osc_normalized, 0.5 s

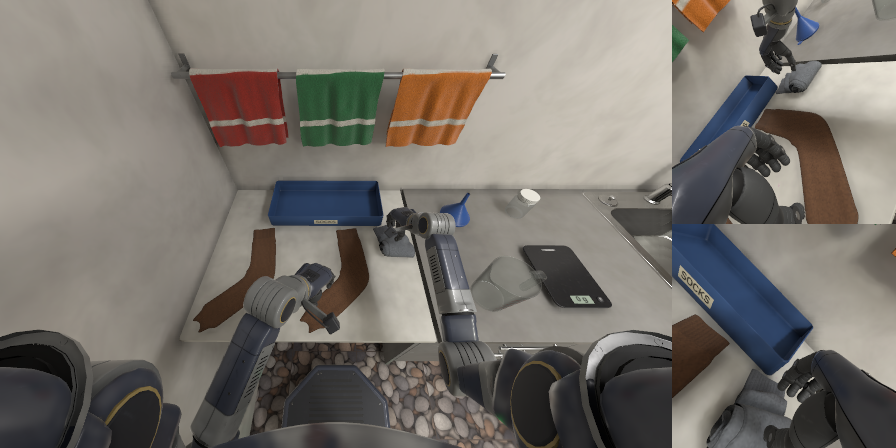R 573 -203 350, 10 2 -100, 97 23 10, 43, tips 15 18 125, 21 75 125, 4 76 125, -12 75 122, -27 78 109. L 330 40 401, 0 0 -100, -87 50 0, 46, tips 15 -16 124, 21 -77 125, 4 -77 125, -12 -78 122, -28 -80 109. Base. Head 0 52. Camera 108 -1 985, 62 0 -79, 0 -100 0

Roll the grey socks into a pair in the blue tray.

[-0.253, -0.057, 0.012, 0.038, -0.216, -0.154, 0.12, 0.000, 0.000, 0.000, 0.000, 0.000, 0.000, 0.000, 0.000, 0.000, 0.000, 0.000, 0.000, 0.000, 0.000, 0.000, -0.002, 0.001, 0.001, 0.000, 0.000, 0.000, 0.04, 0.000, 0.000, 0.000, 0.000, 0.000, 0.000, 0.000, 0.000, 0.000, 0.000, 0.000, 0.000, 0.000, 0.000, 0.000, 0.000, 0.000, 0.000, 0.000, 0.000]
